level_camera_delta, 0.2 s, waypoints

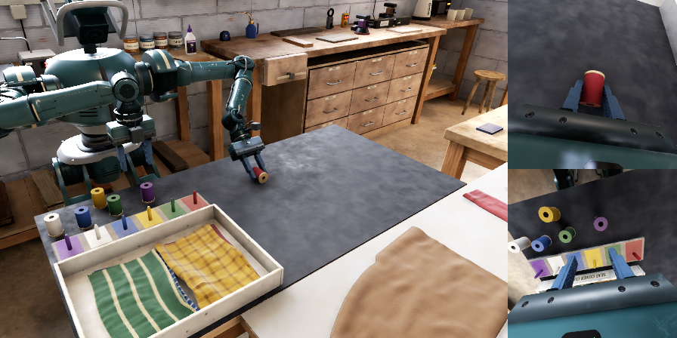R -307 495 886, -1 100 0, 80 0 59, 58. L 27 629 1062, 43 65 -63, -83 0 -57, 35. Base. Camera 651, 1 50 87, 100 -2 0

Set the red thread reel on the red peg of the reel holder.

R500500500 L500489500500500500493 B500500500
